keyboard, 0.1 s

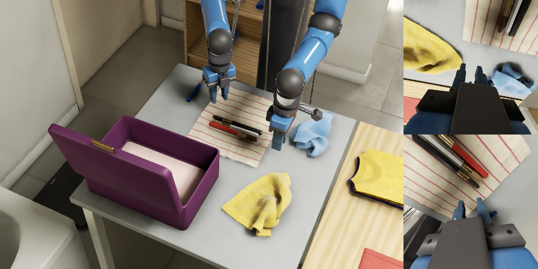R 52 1153 1220, 0 100 -1, -92 0 -38, 29. L 221 1122 994, -3 100 -5, 45 6 89, 25. Base. Camera 1225, 0 74 67, 100 0 0

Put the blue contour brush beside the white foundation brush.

R> a5 w9 e4
